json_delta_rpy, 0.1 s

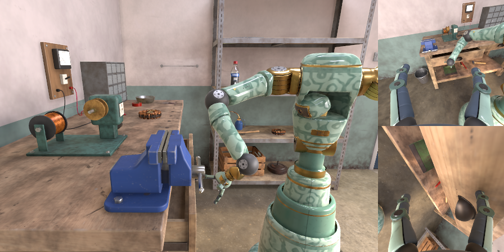R 353 -362 753, 0 -73 -68, 0 -68 73, 83, tips 0 -50 96, 0 53 95. L 331 124 1152, 21 -96 -21, -97 -18 -17, 83, tips 0 50 96, 0 -49 97. Camera 992 -191 1162, -90 -33 -27, -34 94 0

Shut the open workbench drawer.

{"right": {"position": {"x": 5.9, "y": -16.6, "z": -1.8}, "rotation": {"roll": -2.6, "pitch": -0.1, "yaw": 0.2}, "index": {"index_x": 0.0, "index_y": -2.3, "index_z": 1.8}}, "left": {"position": {"x": 0.0, "y": -0.4, "z": 0.0}}}
